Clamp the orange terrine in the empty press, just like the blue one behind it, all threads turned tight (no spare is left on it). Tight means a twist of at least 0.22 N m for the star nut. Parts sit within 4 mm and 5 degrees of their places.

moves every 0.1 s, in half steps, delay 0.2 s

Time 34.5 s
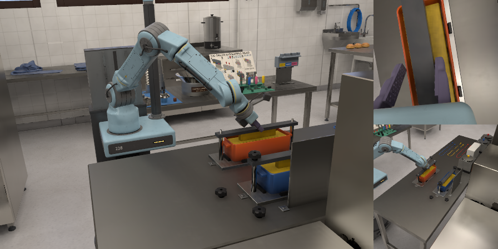C519 R569606529562576520532500405048e475523547

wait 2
R499478497492494499500
R494456494483486500500
R482446479464468500500
R470450460444448501500
R461462448435438502500
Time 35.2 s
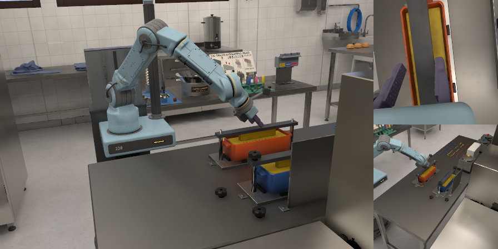C519 R568600528560578518539491408048e475520549

R459478447435436504500
R461490448435434509500
R461496448437432511500
R464500451440432515500
R466504454443432518500
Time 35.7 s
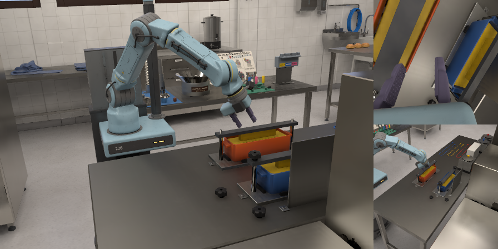C519 R558593514550586501581453464048e469514551

R466506454441430522500
R467508456444430525500
R467510456448428528500
R467510456451428531500
R468512459453430532500
